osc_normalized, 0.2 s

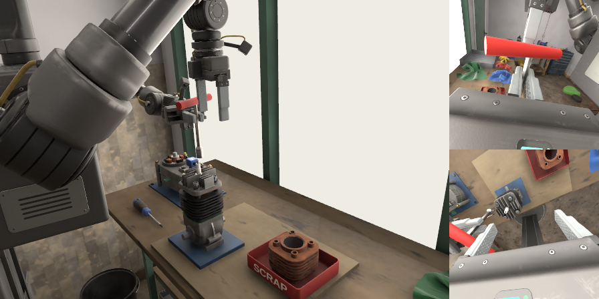R 403 -49 408, 0 0 -100, -3 -100 0, 110. L 405 60 369, -3 -100 4, -100 3 0, 9. Base. Camera 98 -724 565, 41 85 -32, 89 -46 -6

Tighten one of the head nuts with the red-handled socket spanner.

[0.000, 0.000, 0.000, 0.000, 0.000, 0.000, -1.00, 0.002, -0.002, -0.040, 0.000, 0.000, 0.000, 0.92, 0.000, 0.000, 0.000]
